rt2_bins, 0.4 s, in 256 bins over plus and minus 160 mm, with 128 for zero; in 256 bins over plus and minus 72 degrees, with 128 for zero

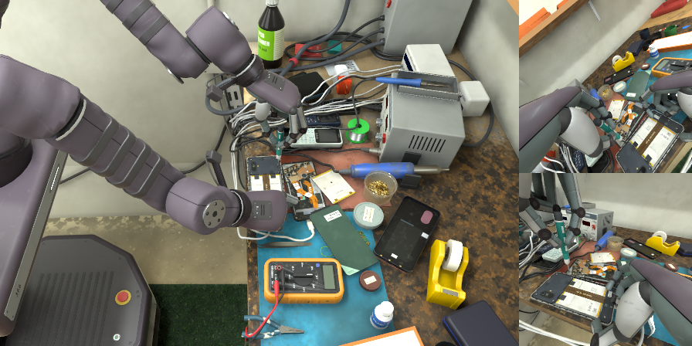R 638 17 794, 1 50 -87, 100 0 1, 36, tips 15 6 129, 15 78 130, 7 35 80, -9 32 70, -22 32 63. L 671 108 895, 7 -5 -100, -96 28 -8, 3, tips 15 -33 139, 24 -49 140, 7 -53 141, -9 -29 61, -22 -33 54. Camera 605 -506 1549, 3 63 -78, 100 -4 1

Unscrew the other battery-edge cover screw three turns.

0 128 128 128 128 128 128 174 128 128 128 128 127 129 128 128 128 128 128 128 128 128 128 128 129 129 128 128 102 255 128 128 128 128 128 128 128 128 128 128 128 128 128 128 128
